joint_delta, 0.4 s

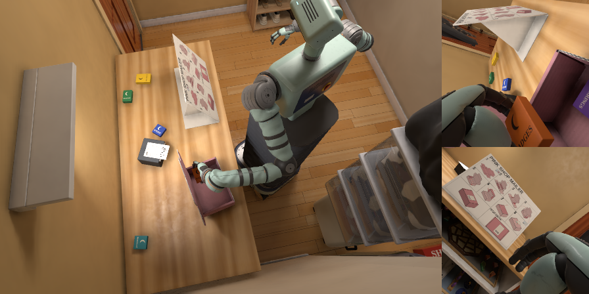R joints -6 53 -7 127 99 -61 -21, 327 -207 171, 17 31 -94, 46 82 35, 39, tips 13 14 104, 18 65 105, 3 65 105. L joints -52 6 68 117 112 -87 -62, -18 556 134, 12 36 -93, -97 24 -3, 66, tips 13 -3 105, 18 -81 106, 3 -81 105. Torso joints 389. Base. Camera -366 658 1300, 32 -21 -93, -60 -80 -2

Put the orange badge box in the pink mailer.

R500500500500499500501500t500500500i500500500m500500500 L523487490470478506464485t500490501i500506501m500505500 B500500500
